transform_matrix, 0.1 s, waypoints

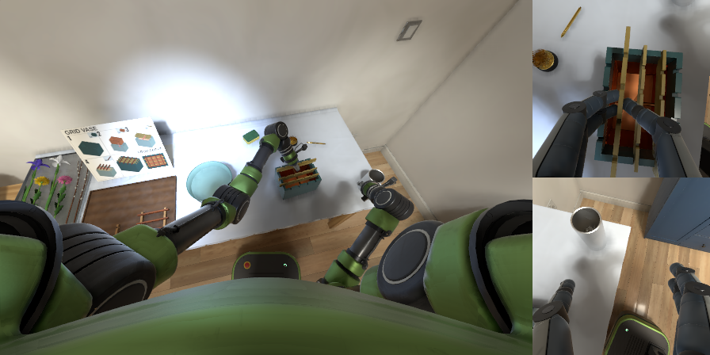R 381 -448 217, 19 -49 -85, -86 -49 9, 126, tips 0 -75 146, 12 74 147, -12 74 147. L 578 -152 160, 20 -39 -90, -95 -32 -7, 1, tips 0 9 145, 12 -10 146, -12 -9 146. Base. Camera 98 -2 909, 48 0 -88, 0 -100 0
right matrix: 0.463 -0.865 0.193 0.381 -0.718 -0.494 -0.490 -0.448 0.519 0.088 -0.850 0.217; gripper: 0.126; thumb: 0.000 -0.075 0.146; index: 0.012 0.074 0.147; middle: -0.012 0.074 0.147
left matrix: 0.261 -0.945 0.195 0.578 -0.861 -0.320 -0.395 -0.152 0.436 -0.065 -0.898 0.160; gripper: 0.001; thumb: 0.000 0.009 0.145; index: 0.012 -0.010 0.146; middle: -0.012 -0.009 0.146
base: 0.000 0.000 0.000

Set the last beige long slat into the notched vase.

right matrix: 0.465 -0.863 0.195 0.381 -0.718 -0.497 -0.488 -0.447 0.518 0.087 -0.851 0.217
left matrix: 0.257 -0.947 0.194 0.578 -0.862 -0.315 -0.396 -0.154 0.436 -0.065 -0.897 0.156; gripper: 0.000; thumb: 0.000 -0.003 0.140; index: 0.012 0.001 0.142; middle: -0.012 0.000 0.142
